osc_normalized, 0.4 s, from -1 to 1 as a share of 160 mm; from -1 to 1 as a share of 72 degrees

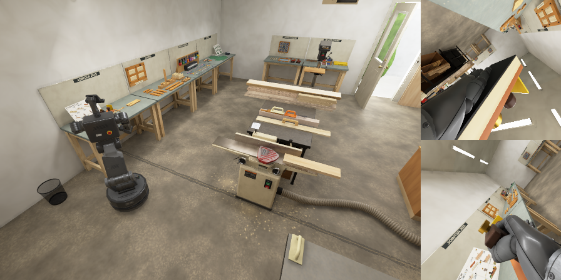R 495 32 1162, 88 44 16, 44 -90 7, 0, tips 17 48 116, 21 53 124, 5 36 119, -11 42 119, -27 55 108. L 581 -48 1099, 19 -42 89, -36 81 47, 29, tips 55 -104 74, 27 -143 97, 4 -153 102, -18 -145 98, -40 -122 85. Base. Camera -2040 -335 2289, 73 -33 -59, -42 -91 -1

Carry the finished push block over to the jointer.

[0.000, 0.000, 0.000, 0.000, 0.000, 0.000, 1.00, 0.000, 0.000, 0.000, 0.000, 0.000, 0.000, 0.000, 0.000, 0.000, 0.000, 0.000, 0.000, 0.000, 0.000, 0.000, 0.000, 0.000, 0.000, 0.000, 0.000, 0.000, 0.38, 0.000, 0.000, 0.000, 0.000, 0.000, 0.000, 0.000, 0.000, 0.000, 0.000, 0.000, 0.000, 0.000, 0.000, 0.000, -0.019, -0.070, -0.007]
